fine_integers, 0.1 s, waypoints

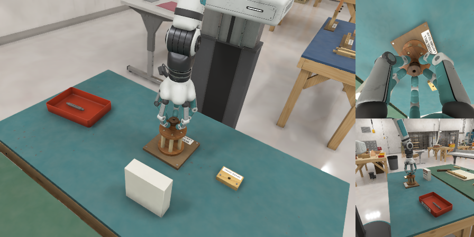R 518 58 128, 0 0 -100, -8 100 0, 40, tips 0 -28 147, 26 -8 147, 16 22 146, -16 23 146, -26 -9 146. Camera 1054 316 617, -70 -33 -63, -49 87 10
51804,5771,12809,1245,-31350,47,3955,0,-2780,14681,2632,-830,14666,1618,2218,14645,-1643,2275,14624,-2594,-865,14623

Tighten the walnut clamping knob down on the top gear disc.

51828,5775,12805,9182,-29984,76,3976,0,-2689,14613,2622,-816,14669,1640,2234,14656,-1596,2210,14641,-2627,-880,14636
